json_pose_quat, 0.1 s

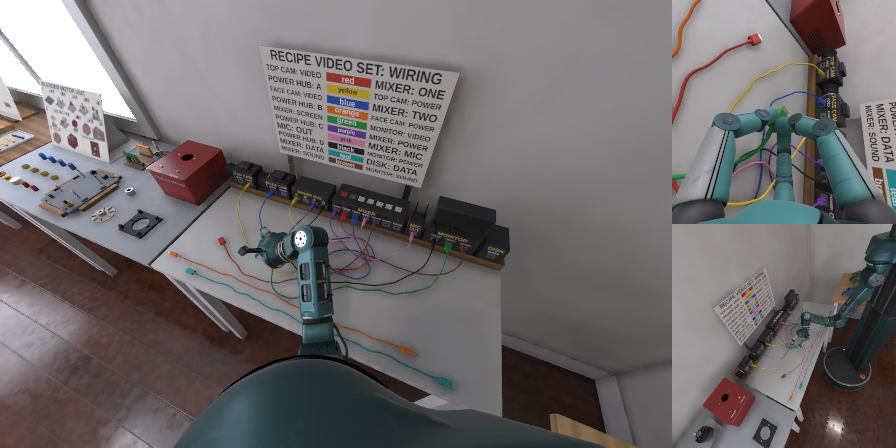R 615 43 114, 83 28 -48, 51 -74 43, 9, tips 0 -17 152, -3 -2 144, -15 9 151. Base. Head -18 50. Camera 104 -24 734, 61 -20 -76, -30 -95 0
{"arm": {"position": [0.615, 0.043, 0.114], "rotation": [0.048, 0.785, 0.355, 0.506], "gripper": 0.009, "thumb": [0.000, -0.017, 0.152], "index": [-0.003, -0.002, 0.144], "middle": [-0.015, 0.009, 0.151]}, "base": [0.000, 0.000, 0.000], "head": [-0.308, 0.869]}

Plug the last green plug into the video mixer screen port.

{"arm": {"position": [0.606, -0.009, 0.121], "rotation": [0.083, 0.804, 0.304, 0.505], "gripper": 0.006, "thumb": [0.000, 0.005, 0.139], "index": [-0.013, -0.008, 0.135], "middle": [0.011, -0.006, 0.134]}}
